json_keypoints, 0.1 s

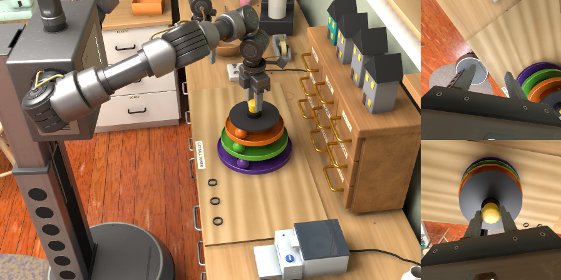R 622 -1 1059, 0 0 -100, 43 -90 0, 38. L 464 272 1071, 0 1 -100, 76 -64 0, 64. Base. Camera 528 -1305 2020, -3 76 -65, 100 -1 -5
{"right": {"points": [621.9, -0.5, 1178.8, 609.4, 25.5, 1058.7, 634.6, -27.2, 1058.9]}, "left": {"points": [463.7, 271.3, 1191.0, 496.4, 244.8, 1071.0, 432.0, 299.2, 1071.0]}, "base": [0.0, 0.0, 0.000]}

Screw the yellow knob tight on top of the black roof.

{"right": {"points": [622.0, 0.1, 1178.8, 620.5, 36.6, 1058.8, 623.6, -36.8, 1058.9]}, "left": {"points": [463.6, 271.7, 1191.0, 496.4, 245.2, 1071.0, 432.0, 299.5, 1071.0]}, "base": [-0.1, 0.0, 0.000]}
